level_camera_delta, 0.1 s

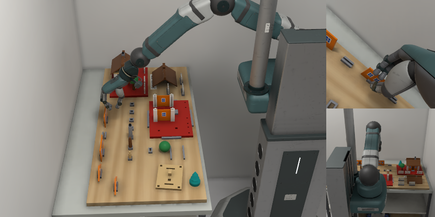R -200 1004 1384, 1 100 2, -100 1 -3, 13, tips 16 33 123, 24 61 125, 7 61 125. Base. Camera 1118, 0 59 81, 100 1 0

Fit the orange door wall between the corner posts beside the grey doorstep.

R461501489499499501499t500500500i500500500m500500500 B500500500
